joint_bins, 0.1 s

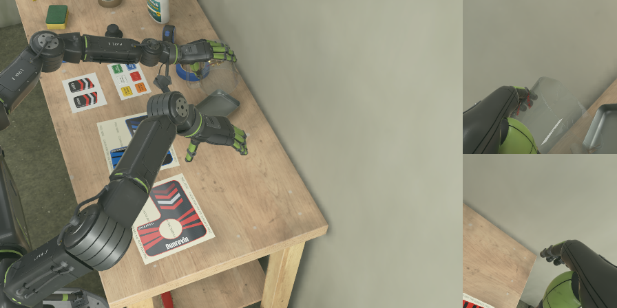R joints 140 18 -120 82 -73 67 -123, 548 -66 339, 0 0 -100, 100 0 0, 96, tips 15 -12 123, 21 106 124, 4 106 125, -13 107 122, -28 104 102. L joints 90 48 -110 57 4 1 88, 743 401 99, 59 3 -81, -79 23 -57, 96, tips 15 12 122, 21 -113 121, 4 -110 125, -12 -107 122, -28 -102 103. Torso joints 416. Camera 236 -821 1399, 26 55 -80, 92 -38 4

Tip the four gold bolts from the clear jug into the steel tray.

128 128 128 128 128 128 128 255 128 128 128 128 128 128 128 128 128 128 128 128 128 128 128 126 129 133 133 123 121 123 249 128 128 128 128 128 128 128 128 128 128 128 128 128 128 128 128
